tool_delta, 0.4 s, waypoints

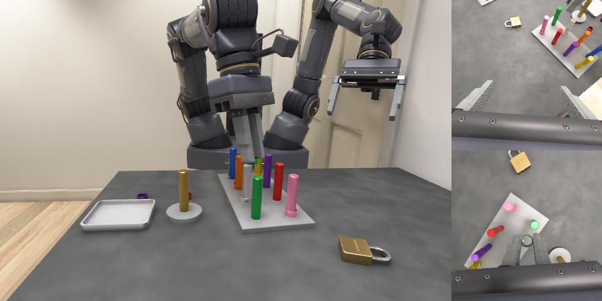R 46 115 412, 19 97 -15, -64 1 -77, 19. L 290 60 567, -33 82 -48, -82 0 57, 110. Camera 226, 1 26 97, 100 -2 0

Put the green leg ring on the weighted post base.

R521516509498500502494 L500500500
